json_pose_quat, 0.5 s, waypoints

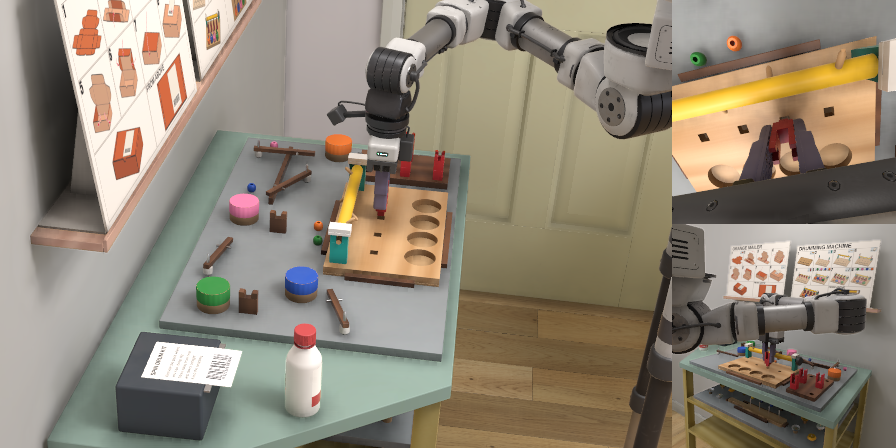R 614 129 69, 0 0 -100, 18 -98 0, 23. Base. Camera 226 1707 953, 24 -83 -50, -95 -31 4
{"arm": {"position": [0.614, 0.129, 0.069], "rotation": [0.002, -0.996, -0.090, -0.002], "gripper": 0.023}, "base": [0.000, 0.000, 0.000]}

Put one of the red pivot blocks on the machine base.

{"arm": {"position": [0.613, 0.128, 0.058], "gripper": 0.000}}
